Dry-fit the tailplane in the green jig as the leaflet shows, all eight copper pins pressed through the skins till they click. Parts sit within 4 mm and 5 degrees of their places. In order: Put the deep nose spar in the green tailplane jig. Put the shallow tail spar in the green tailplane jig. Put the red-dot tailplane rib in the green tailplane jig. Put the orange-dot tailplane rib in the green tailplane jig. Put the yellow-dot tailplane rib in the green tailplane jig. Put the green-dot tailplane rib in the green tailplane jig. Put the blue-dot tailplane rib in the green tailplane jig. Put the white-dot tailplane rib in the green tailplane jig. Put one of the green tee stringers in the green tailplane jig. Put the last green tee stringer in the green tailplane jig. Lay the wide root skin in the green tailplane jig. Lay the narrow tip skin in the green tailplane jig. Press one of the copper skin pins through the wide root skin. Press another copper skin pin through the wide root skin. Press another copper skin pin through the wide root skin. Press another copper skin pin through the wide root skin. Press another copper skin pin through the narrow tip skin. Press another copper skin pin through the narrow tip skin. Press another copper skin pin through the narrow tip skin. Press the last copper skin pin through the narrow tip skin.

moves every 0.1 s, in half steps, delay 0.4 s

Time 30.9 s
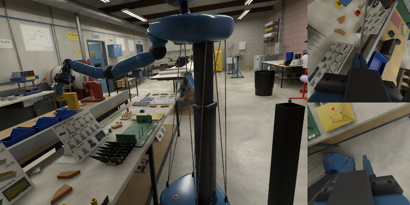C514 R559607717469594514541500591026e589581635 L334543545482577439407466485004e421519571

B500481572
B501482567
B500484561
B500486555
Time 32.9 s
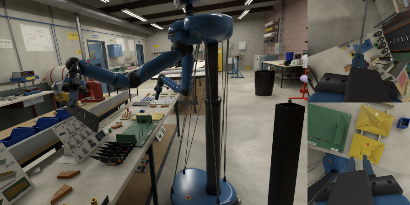C514 R495607710466594494483500599026e565581659 L406543446510575434423464447004e467531516

L503498552491536498500
L502498554491536496500
L502500554491536496500
L500502556491536498500
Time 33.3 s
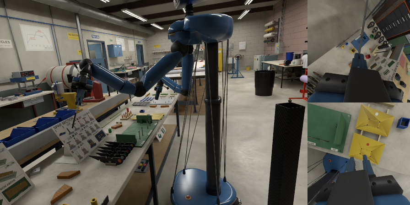C514 R495607710467594494483500599026e565581659 L406544458493571430411464472004e473545524

L502500554491536498500
L503500555491536498500
L502500557491536498500
L502500557492536497500
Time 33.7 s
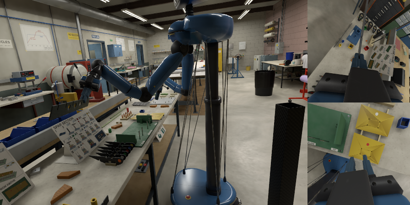C514 R495607710466594494483500599026e565581659 L407544470474566430406465501004e480555531

L502500557492538497500
L502500557491538498500
L502500557491536498500
L504500558491536498500
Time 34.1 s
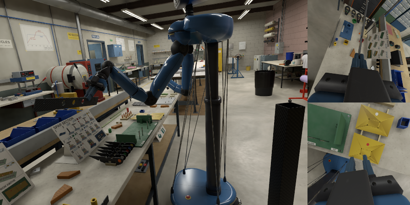C514 R495607710466594494483500599026e565581659 L407544482456562435410467529004e488563536

L504500558491536498500
L504500558491536498500
L502502560492536497500
L505502559492536497500
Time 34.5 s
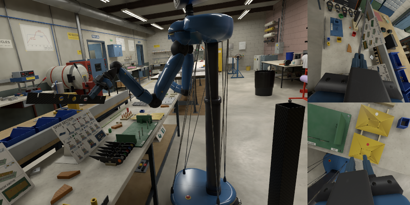C514 R495607710466594494483500599026e565581659 L407544495440560447422471556004e495568539

L505500559491536498500
L505500559491536498500
L505502559491538498500
L507500560491538498500
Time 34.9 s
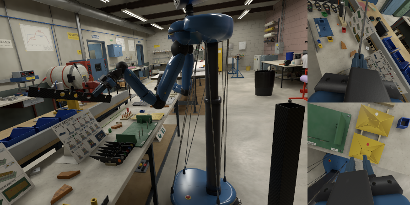C514 R495607710466594494483500599026e565581659 L408545508428558462440477577004e500571542

L507500560493536500500
L507502560494536498500
L507502560492536497500
L508500559491536498500
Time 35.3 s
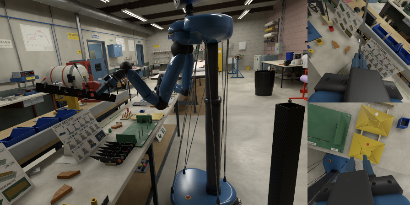C514 R495607710466594494483500599026e565581659 L409545521421558480465484592004e504574543

L510500560491538498500
L510502560491538498500
L508502562493536500500
L510502560494536498500
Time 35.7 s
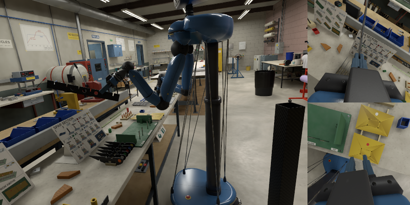C514 R495607710466594494483500599026e565581659 L411546535419559499491490599004e506574544

L511502558492536497500
L511502558491536498500
L511502561493538500500
L514508558494538498500
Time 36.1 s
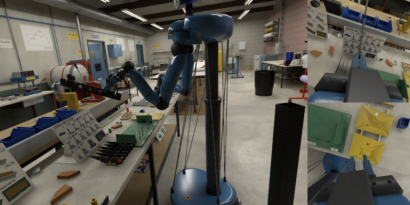C514 R495607710466594494483500599026e565581659 L413546548423561518520496598004e506574545

L517516553494536498500
L524532548494536498500
L532550544492536497500
L538566539492536497500
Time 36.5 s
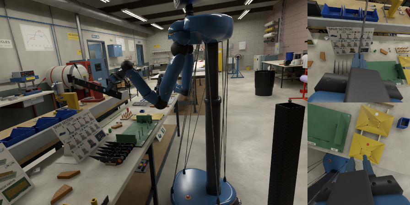C514 R495607710466594494483500599026e565581659 L415547561432564535547502588004e503573547

L542574537492538497500
L545578534495538496500
L545580534495536496500
L543580533492536497500
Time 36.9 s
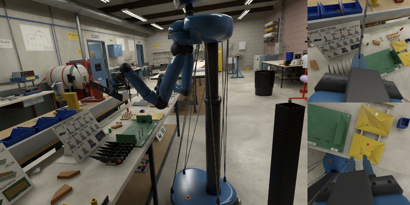C514 R495607710466594494483500599026e565581659 L420554572445568549570505572004e505574548

L543578533492536497500
L543578533494536495500
L543578533494536495500
L544578531492536497500
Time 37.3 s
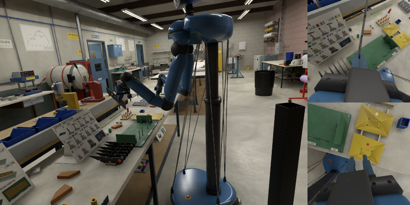C514 R495607710466594494483500599026e565581659 L429572580463572559587506548004e515578550

L544578531494536498500
L544578531495538496500
L544576528494536495500
L542574527492534497500
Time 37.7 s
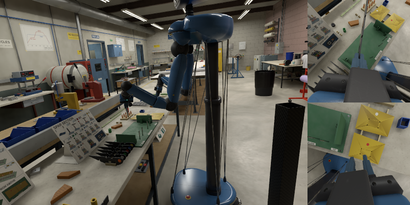C514 R495607710466594494483500599026e565581659 L439589588483577562598505521004e521579551

L538568526494532498500
L528550519497524498500
L519532512498516499500
L508516506498508499500
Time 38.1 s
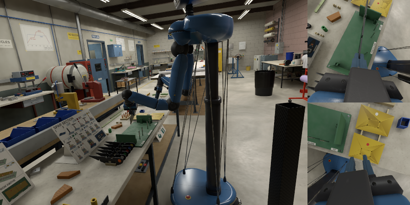C514 R495607710466594494483500599026e565581659 L448607594502580560600502493004e524580552

hold
L500498500
L501498498503500500500
hold
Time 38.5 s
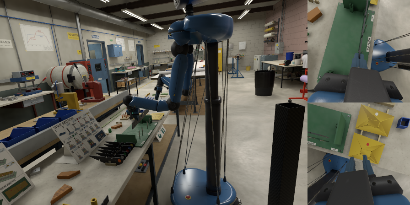C514 R495607710466594494483500599026e565581659 L455619599515582555596500474004e525580554

hold
hold
hold
hold
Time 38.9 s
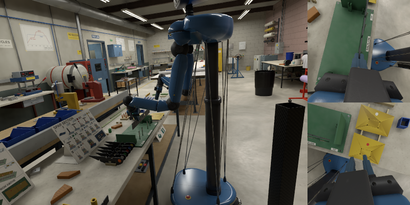C514 R495607710466594494483500599026e565581659 L455620599516582555596500473004e524580554

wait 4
L502504501500500500500
L502512501499500502500
L502522501496500502500
L502530501494500501500
L502530504
L503524502
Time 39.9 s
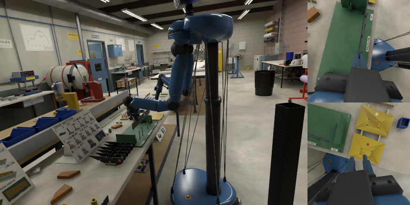C514 R495607710466594494483500599026e565581659 L455620599516582555596500473004e525580554

L502514504
L502508507
L503504510
L504504511
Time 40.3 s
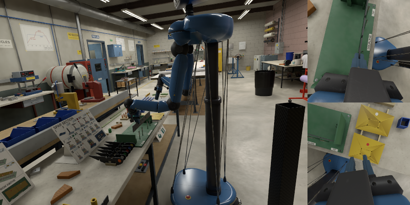C514 R495607710466594494483500599026e565581659 L456627600515584552596500473004e525580554

hold
hold
hold
hold
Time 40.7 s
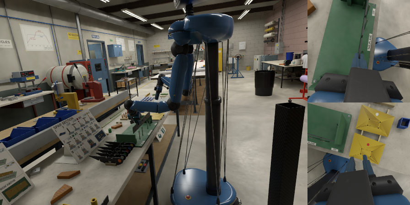C514 R495607709466594494483500598026e565581659 L456628600515583553596500473004e525580554

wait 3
L503502510
L502504507
L502506504
L502512501500498500500
L503520500502498501500
L500528500503500500500
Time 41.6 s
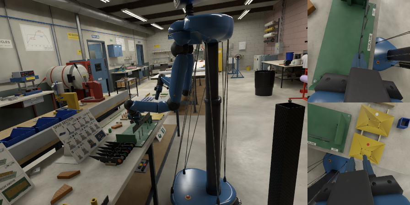C514 R495607709466594494483500599026e565581659 L455628600515583553596500473004e525580554

L502534501
L502538501
L500536503
L500532503
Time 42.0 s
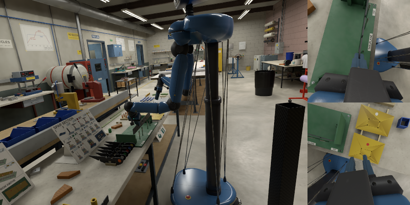C514 R495607710466594494483500599026e565581659 L456631599515582556596501473004e525580554

L502528504
L500528503
L500532503
L500536503
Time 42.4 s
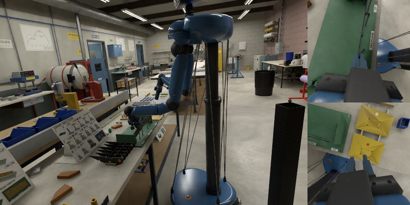C514 R495607710466594494483500599026e565581659 L455638599516581557596500473004e524580554

hold
hold
hold
hold
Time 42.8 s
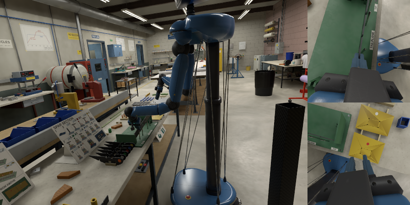C514 R496607710466594494483500599026e566581659 L455639599516581557596500473004e523579554

hold
L500532503497500500500
L500526503
L500514503
L500500503
L500480503500500500500
L502456501
L502434501
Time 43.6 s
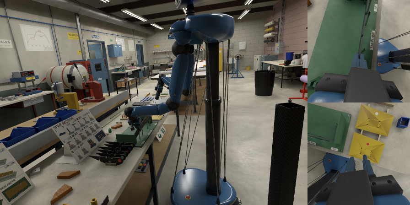C514 R496607710466594494483500599026e565581659 L455639599516581557596500473004e523580554

L503430500
L501444498
L498462499
L497480500503500500500
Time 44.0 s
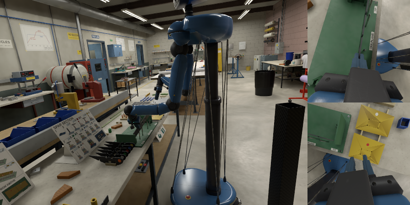C514 R494607710467594494483500599026e565581659 L455634599516581557596500473004e525580553

hold
hold
hold
hold
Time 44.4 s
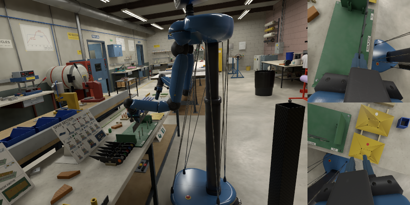C514 R495607710466594494483500599026e565581659 L456622599516581556596500473004e525580553

hold
hold
L500504500497500500500
L502506501494500501500
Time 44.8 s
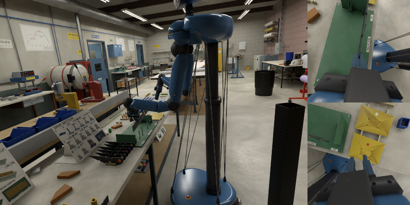C514 R495607710466594494483500599026e565581659 L455621599516581557596501473004e525580553

L503510502492500501500
L503512502490500503500
L502512504490500503500
L502508501493500502500
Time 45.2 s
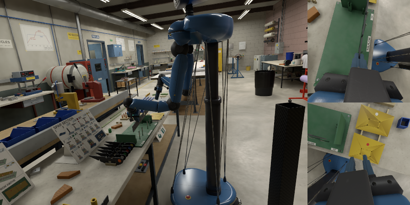C514 R495607710466594494483500599026e565581659 L455622599515582555596501473004e525580553

L500504500497500500500
L500500500
hold
hold
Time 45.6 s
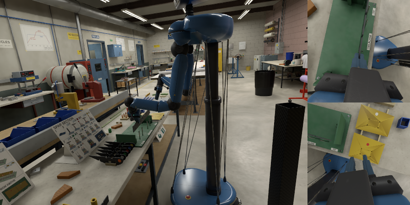C514 R495607710466594494483500599026e565581659 L456625600514586549596500473004e526580554

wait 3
L500500497497500500500
L498502496493500502500
L500510497
L500516500497500500500
L502514504
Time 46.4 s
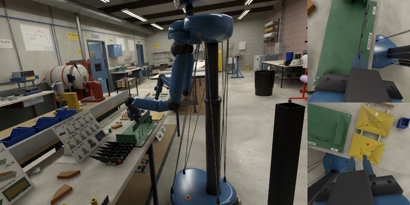C514 R495607710466594494483500599026e565581659 L456625600514586548596500473004e526580554

L502508507
L502504507
L502502507
hold
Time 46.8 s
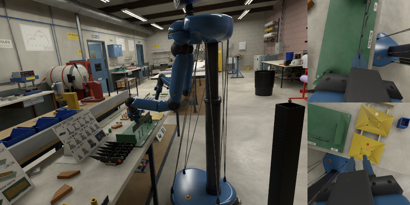C514 R495607710466594494483500599026e565581659 L456627599513588545596500473004e526580554

hold
hold
hold
hold
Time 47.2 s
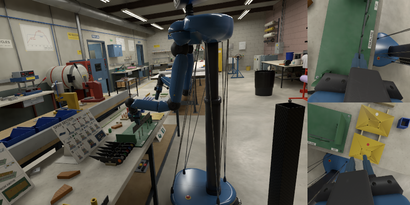C514 R495607709466594494483500598026e565581659 L456628599513589545596500473004e526580555

L504502508
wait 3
L502500507
L502502504
L502506501
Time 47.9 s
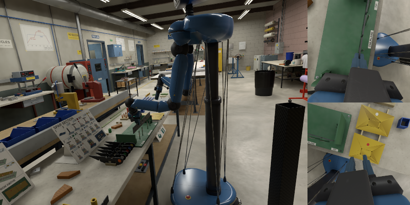C514 R495607709466594494483500599026e565581659 L456629599513588545596500473004e526580555

L501512498503500500500
L500520497504500498500
L500526497506500499500
L498530499
L500534500503500500500
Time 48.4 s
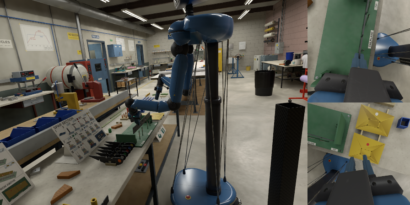C514 R495607710466594494483500599026e565581659 L456629599513588545596500473004e526580554

L500532500
L501526498
L501522498
L500520500
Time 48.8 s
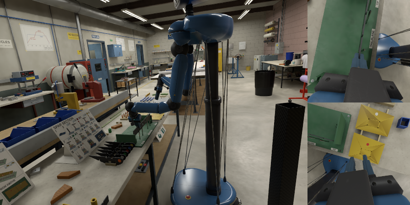C514 R495607710466594494483500599026e565581659 L456636599513587548596500473004e526580554

L500514500
L500508500
hold
L500500500
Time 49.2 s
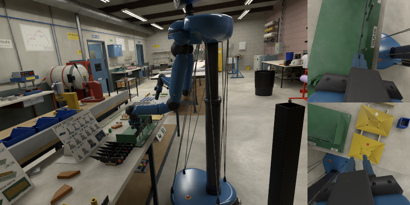C514 R495607710466594494483500599026e565581659 L456642599513587548596500473004e525580554

hold
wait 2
L500500500500500500518
hold
hold
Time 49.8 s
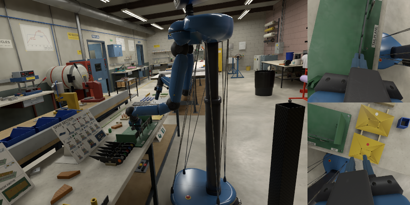C514 R495607710466594494483500599026e565581659 L456644599513587548596500473004e525580554

hold
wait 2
L500496500
L501490498
L499476492
